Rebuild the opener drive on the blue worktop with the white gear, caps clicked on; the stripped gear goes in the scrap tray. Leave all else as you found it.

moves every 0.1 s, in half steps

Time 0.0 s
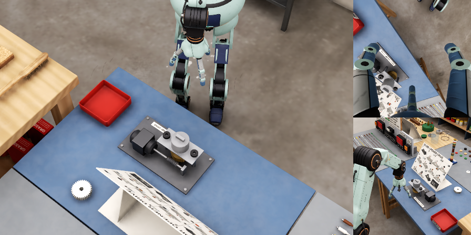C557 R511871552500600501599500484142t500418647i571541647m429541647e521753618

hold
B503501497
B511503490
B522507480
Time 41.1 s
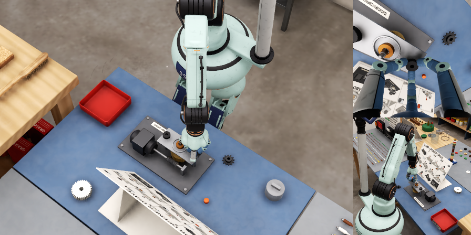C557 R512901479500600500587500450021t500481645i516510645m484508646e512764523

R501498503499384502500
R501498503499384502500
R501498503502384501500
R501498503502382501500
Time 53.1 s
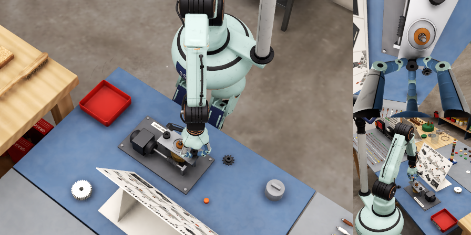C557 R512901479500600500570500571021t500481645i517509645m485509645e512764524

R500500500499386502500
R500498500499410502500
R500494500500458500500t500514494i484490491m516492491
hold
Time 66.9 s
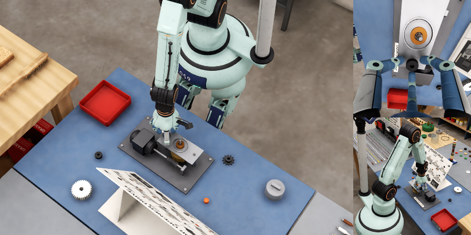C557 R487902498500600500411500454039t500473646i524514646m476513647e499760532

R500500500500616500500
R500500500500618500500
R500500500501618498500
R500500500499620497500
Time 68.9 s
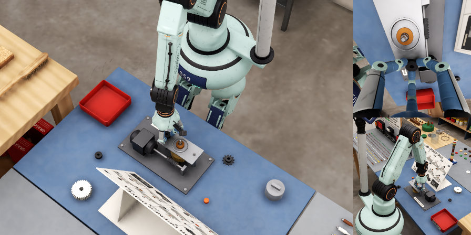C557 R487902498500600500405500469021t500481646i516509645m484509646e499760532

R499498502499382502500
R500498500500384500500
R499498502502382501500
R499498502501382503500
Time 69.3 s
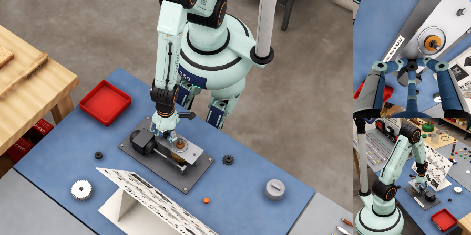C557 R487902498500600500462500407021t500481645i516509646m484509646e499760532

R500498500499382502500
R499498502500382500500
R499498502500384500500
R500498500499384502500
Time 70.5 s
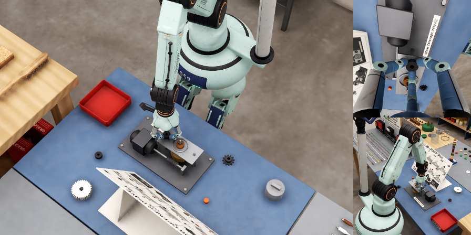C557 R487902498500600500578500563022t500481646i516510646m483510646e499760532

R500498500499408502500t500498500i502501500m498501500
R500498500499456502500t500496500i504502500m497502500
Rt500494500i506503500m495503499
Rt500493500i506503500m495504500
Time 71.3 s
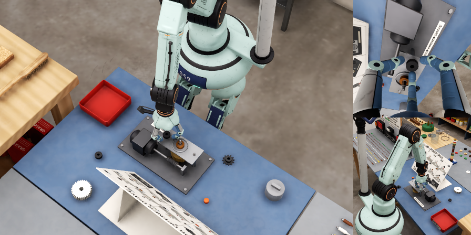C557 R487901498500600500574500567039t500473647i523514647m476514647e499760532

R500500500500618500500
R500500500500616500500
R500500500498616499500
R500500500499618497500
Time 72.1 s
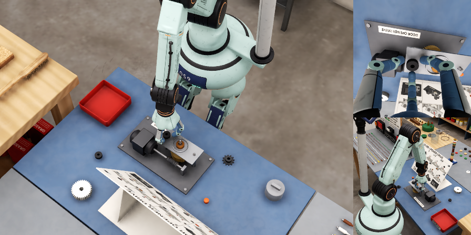C557 R487901498500600500552500415038t500473647i523514647m476513647e499760532

R500500500499616497500
R500500500499618497500
R500500500501618498500
R500500500501618498500
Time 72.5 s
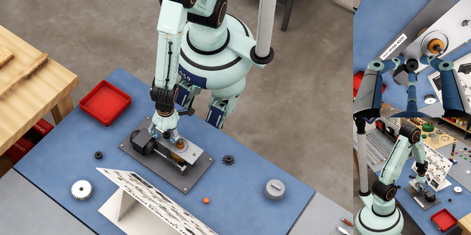C557 R487901498500600500458500409038t500473647i523514647m476513647e499760532

R500500500500616500500
R500500500500616500500
R500500500498616499500
R500500500498618499500
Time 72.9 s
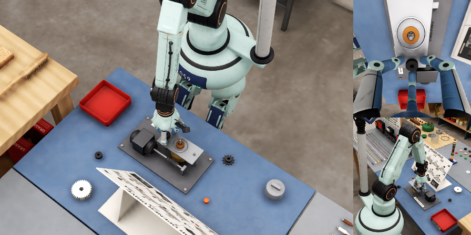C557 R487901498500600500403500474038t500473647i523514647m476513647e499760532

R500500500501616498500
R500500500501616498500
R500500500500618500500
R500500500498620499500
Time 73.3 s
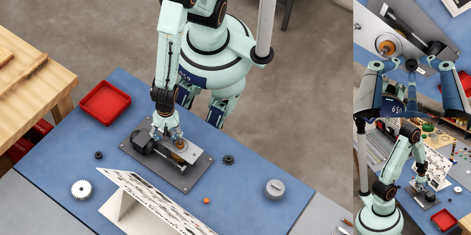C557 R487901498500600500419500558038t500473647i523514647m476513647e499760532

R500500500498616499500
R500500500501616498500t500505500i495497500m505497500
R500500500501618498500
R500500500500588500500t500505500i495497500
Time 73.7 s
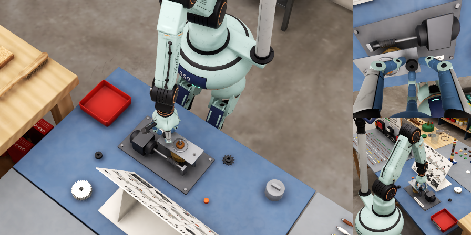C557 R487901498500600500490500599030t500477647i520512647m480511647e499760532

Rt500501499i499499499m502499499
R500500500500480500500t500505498i493496497m507496497
R500500500500426500500t500503500i498498500m503499500
R500500500499394502500t500505499i494496498m507496498
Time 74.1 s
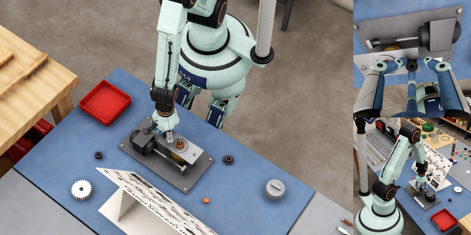C557 R487901498500600500463500593025t500479646i517511646m481510647e499760532

R500500500499384502500t500509496i489493494m513494494
R500500500502386501500t500514493i483489490m519491489
R500500500502384501500t500515493i482488489m520490489
R500500500500382500500m519491489
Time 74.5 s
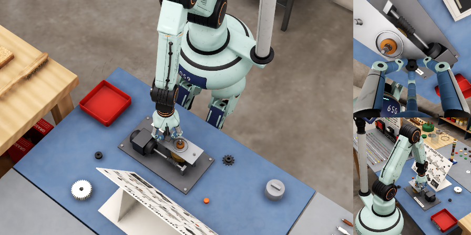C557 R487901498500600500405500532022t500481646i516510646m483509646e499760532

R499498502500384500500
R499498502499382502500
R500500500499382502500
R500498500500382500500
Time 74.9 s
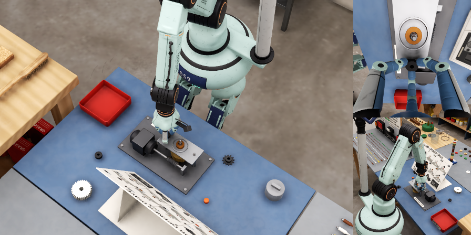C557 R487901498500600500410500457022t500481646i516510646m483509646e499760532

R499498502502384501500
R499500502499384502500
R499498502499384502500
R499498502501382503500
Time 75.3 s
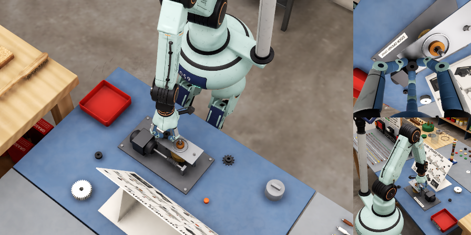C557 R487901498500600500485500401022t500481646i516510646m484509646e499760532

R500500500502384501500
R498498499500382500500
R498498499499384502500
R500498500499382502500
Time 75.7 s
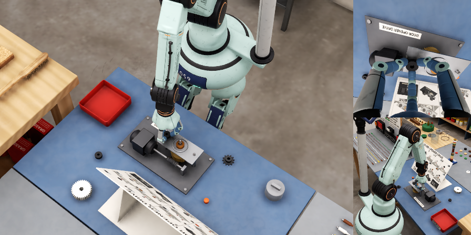C557 R487901498500600500567500426022t500481646i516510646m483509646e499760532

R498498499499384502500
R498500499499384502500
R500498500499384502500
R500498500501384503500
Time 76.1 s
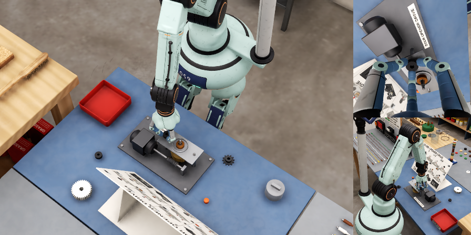C557 R487901498500600500600500504022t500481646i516510646m483509646e499760532

R498500499501382503500
R498498499500384500500t500507497i491493495m510495495
R500498500500382500500t500499500i500499500m501500500
R500500500499410502500t500498500i502501500m498501500
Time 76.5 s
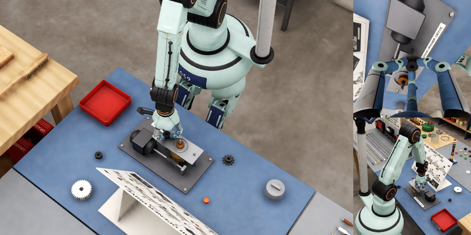C557 R487901498500600500563500578024t500480646i516511646m482510646e499760532

R500500500499456502500t500496500i504502500m497502500
R500500500500488500500t500494500i506503500m495503500
Rt500494500i506503500m495504500
Ri505502501
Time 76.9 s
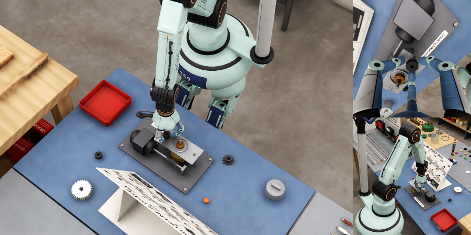C557 R487901498500600500554500584036t500474646i522514646m477513646e499760532

Rt500498501
R500500500500526500500
R500500500500572500500
R500500500499606497500
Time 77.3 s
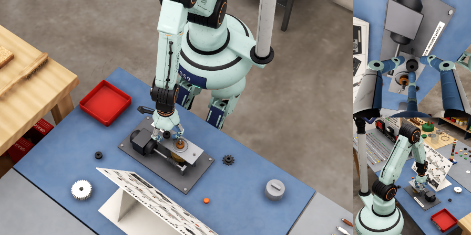C557 R487901498500600500580500560039t500473647i524514647m476514646e499760532

R500500500499618497500
R500500500500616500500
R500500500500618500500
R500500500501616498500
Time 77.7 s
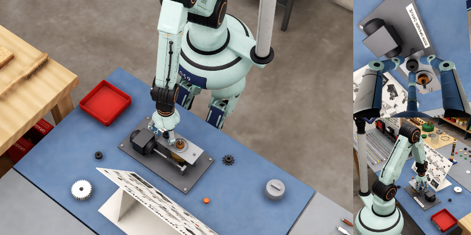C557 R487901498500600500599500488039t500473647i524514647m476514646e499760532

R500500500501618498500
R500500500501618498500
R500500500501618498500
R500500500500618500500
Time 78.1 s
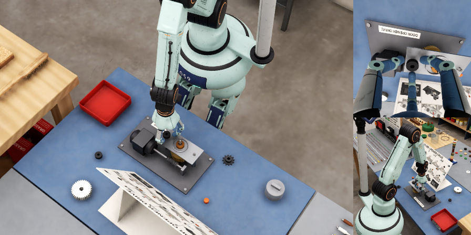C557 R487901498500600500544500410039t500473647i524514647m476514646e499760532

R500500500498616499500
R500500500498618499500
R500500500501618498500
R500500500501616498500
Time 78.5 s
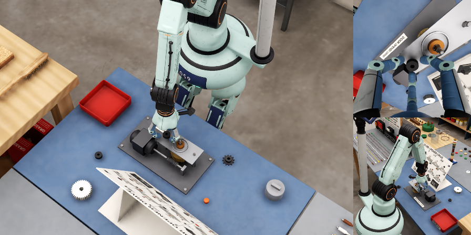C557 R487901498500600500470500405039t500473647i524514647m476514646e499760532

R500500500498618499500
R500500500498618499500
R500500500501620498500
R500500500501618498500
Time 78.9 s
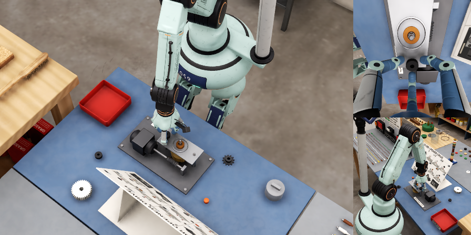C557 R487901498500600500407500464039t500473647i524514647m476514646e499760532

R500500500498616499500
R500500500498616499500
R500500500501616498500
R500500500501616498500
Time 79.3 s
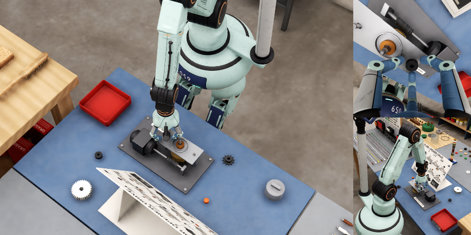C557 R487901498500600500418500557039t500473647i524514647m476514646e499760532

R500500500500618500500
R500500500500618500500t500506500i496497500m503498501
R500500500498618499500
R500500500498588499500t500506500i495497500m504498501
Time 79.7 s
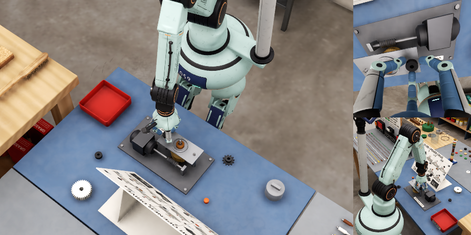C557 R487901498500600499490500599032t500478647i521512647m478513647e499760532

R500500500500540500500t500504500i495497500m505497500
R500500500502480501500t500501499i499499499m502499499
R500500500502426501500t500506498i494496497m507496497
R500500500500394500500t500511495i488493493m513493493
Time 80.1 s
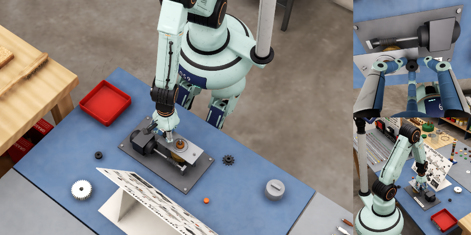C557 R487901498500600500474500597026t500479647i518510646m481511646e499760532

R500500500500382500500t500517493i482489490m519489490
R499498502500382500500t500516492i483490490m519490489
R499498502499384502500m518491490
R499498502499384502500i484490491
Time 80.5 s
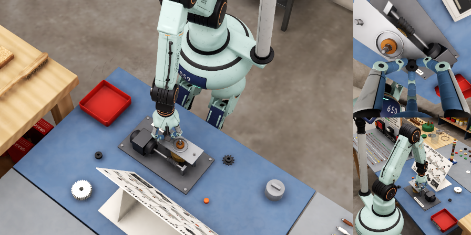C557 R487901497500600500409500542022t500481646i516509645m483509645e499760532

R499498502500384500500
R499498502502384501500
R499498502501384503500
R497498501499382502500
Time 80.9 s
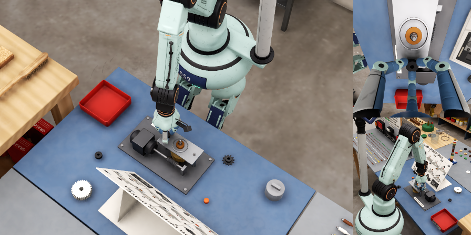C557 R487901498500600500409500458022t500482646i516509645m483509645e499760532

R497498501500382500500
R497498501500384500500
R498498499499384502500
R498498499499382502500
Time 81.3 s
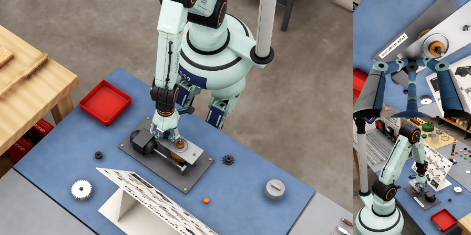C557 R487901498500600500486500401022t500482646i516509645m483510645e499760532

R498498499501384503500
R498498499501384503500
R498498499499384502500i483489490
R498498499500382500500
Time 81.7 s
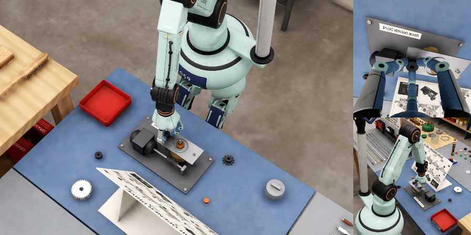C557 R487901498500600500558500419022t500482646i516510645m483510645e499760532

R498498499500382500500
R498498499499384502500
R500498500499384502500
R500498500499382502500
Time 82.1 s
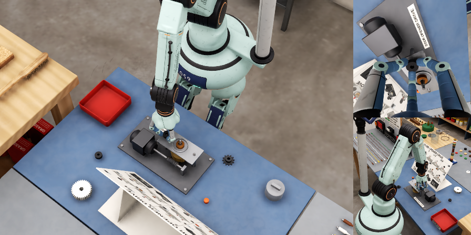C557 R487901498500600500600500503022t500482646i516510645m483510645e499760533

R500498500499382502500
R500498500499382502500t500507497i491494496m509495496
R500498500499382502500t500499500i500499500m501500500
R500498500500408500500t500498500i502501500m498501500
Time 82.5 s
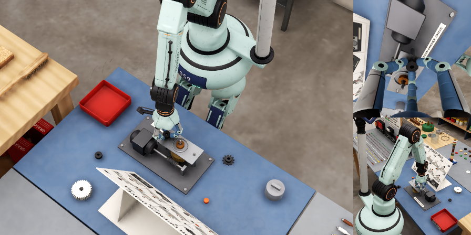C557 R487901498500600500563500577024t500480646i516510646m482510646e499760533

R500500500500456500500t500496500i504502500m497502500
R500500500t500494500i506503500m495504500
Rt500493500i506503500m495504500
Ri504502501m497502501
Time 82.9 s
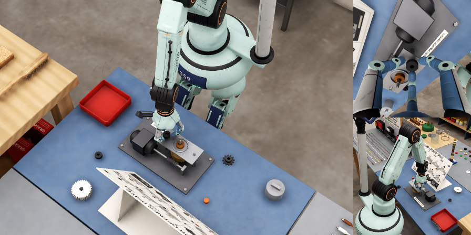C557 R487901498500600500554500584035t500475646i521513646m478513646e499760533

R500500500500526500500
R500500500500572500500i501500501
R500500500500602500500
R500500500501612498500
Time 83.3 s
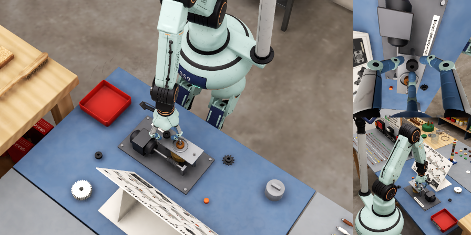C557 R487901498500600500590500543039t500472646i524514647m476514647e499760533

R500500500501614498500
R500500500501616498500
R500500500500614500500
R500500500500614500500
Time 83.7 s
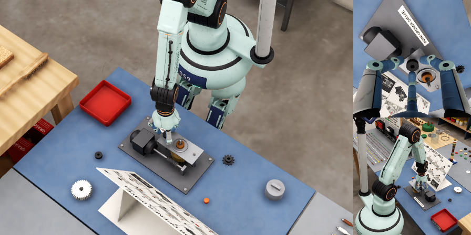C557 R487901498500600500591500458039t500472646i524514647m476514647e499760533

R500500500501616498500
R500500500499614497500
R500500500498616499500
R500500500500616500500
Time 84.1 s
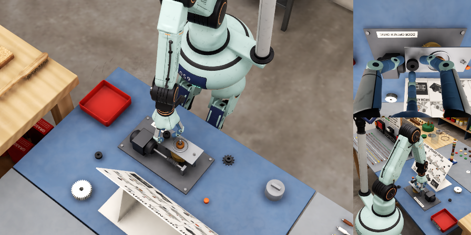C557 R487901498500600500538500408039t500472646i524514647m476514647e499760533

R500500500501614498500
R500500500501616498500
R500500500501614498500
R500500500498616499500
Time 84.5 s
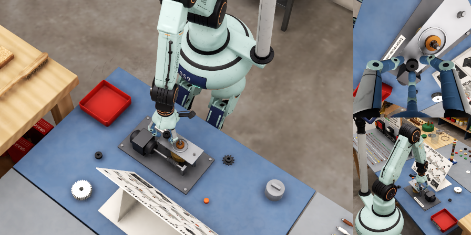C557 R487901498500600500445500416039t500472646i524514647m476514647e499760533

R500500500498616499500
R500500500501614498500
R500500500501614498500
R500500500500614500500
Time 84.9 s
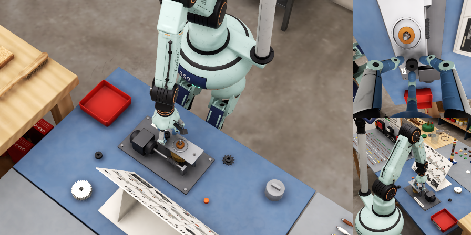C557 R487901498500600500401500487039t500472646i524514647m476514647e499760533

R500500500500616500500
R500500500498616499500
R500500500498614499500t500509501i496498500m505497500
R500500500501612498500
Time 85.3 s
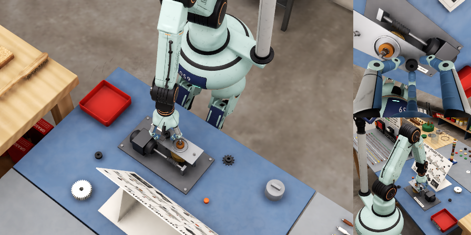C557 R487901498500600500426500567034t500476647i522513647m478513647e499760533

R500500500501586498500t500504500i495497500m505497500
Rt500501500i495497500m504498500
R500500500499480502500t500504498i497498498m504498498
R500500500499428502500t500511496i491495495m510494495
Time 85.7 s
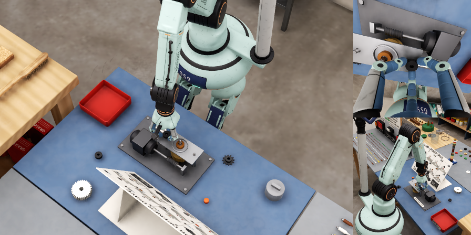C557 R487901498500600500440500580026t500479647i518510647m482510647e499760533

R500500500500398500500t500514494i487493493m515492492
R500500500500386500500i487492493m515492492
R500498500499384502500t500514494i486491492m516491491
R500498500499388502500t500515493i484490491m518490490
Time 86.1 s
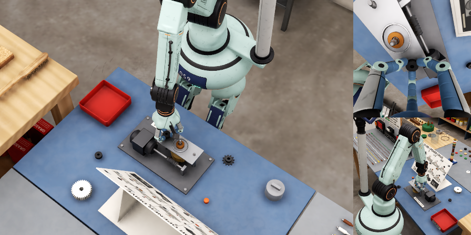C557 R487901498500600500401500513022t500481646i516510645m483510646e499760533

R498498499501386503500t500516492m519490489
R497498501502384501500i483490490
R498498499500384500500
R498498499500386500500
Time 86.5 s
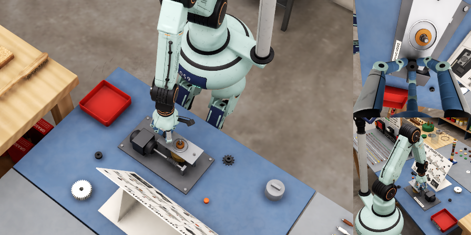C557 R487901498500600500426500433022t500481646i517510645m484510646e499760533

R500498500499386502500
R500498500499388502500
R498498499499388502500
R498498499499386502500
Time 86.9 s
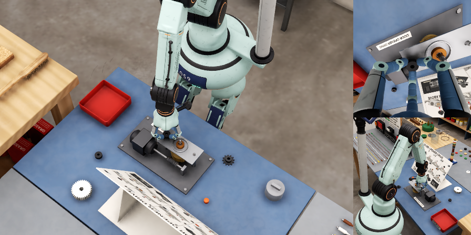C557 R487901498500600500511500401022t500482646i517510645m484510646e499760533

R500498500499386502500
R500498500502384501500
R500498500502386501500
R500498500499386502500
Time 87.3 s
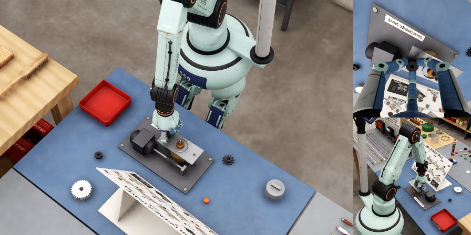C557 R487901498500600500583500444022t500482646i516510645m484510646e499760533

R500498500499388502500
R500498500499386502500
R500498500499386502500
R500500500499386502500i482491491m517488490
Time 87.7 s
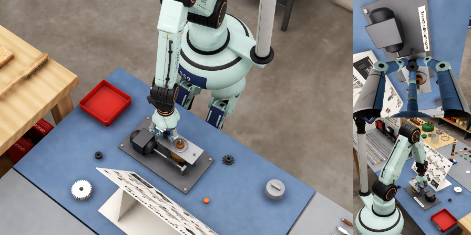C557 R487900498500600499599500515022t500482646i517510645m484511646e499759533

R500500500502386501500
R500500500502388501500
R500498500499412502500
R499496502500456500500
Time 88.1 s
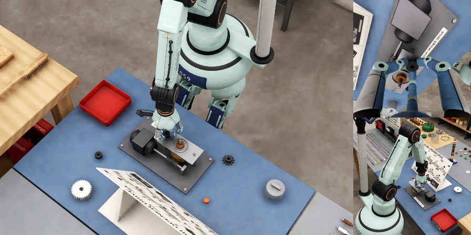C557 R487900498500600500557500582022t500482646i516510645m484510646e499759533

R499496502500490500500
R500498500t500513494i485493492m515490491
R500498500500500500500
hold
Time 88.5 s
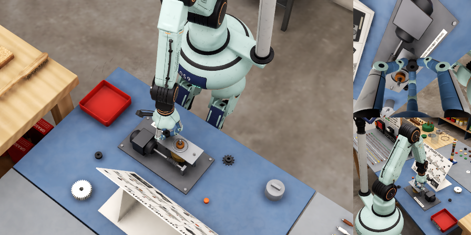C557 R487900498500600500556500583022t500482646i516510645m484510646e499759533

R500500500
R500490500500502500500
R496472501500504500500
R476466502500524500500
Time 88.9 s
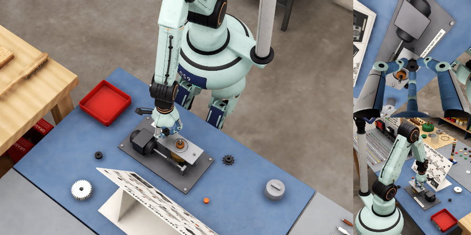C557 R486896498500600500559500581022t500482646i516510645m484510646e500757536

R442476504500558500500
R415486503500584500500
R401496505501600498500
R397500505500604500500t500515492i483490490m518489489
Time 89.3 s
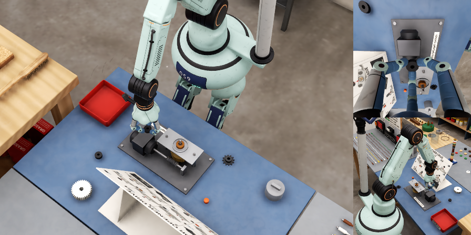C557 R468894499501600500596499529022t500482646i516510645m484510646e494758539

R394500507500606500500
R394500508500608500500t500515493
R394500507500608500500
R395500505502606501500
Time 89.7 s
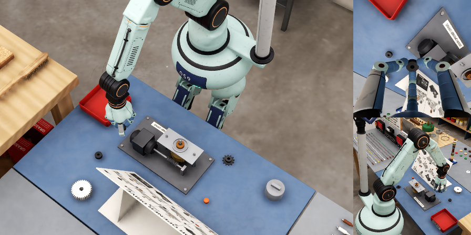C557 R445893500501600500587499451022t500482646i516510645m484510646e483762539

R394500507502606501500
R394500507499608502500
R394500507499608502500
R399508506500604500500
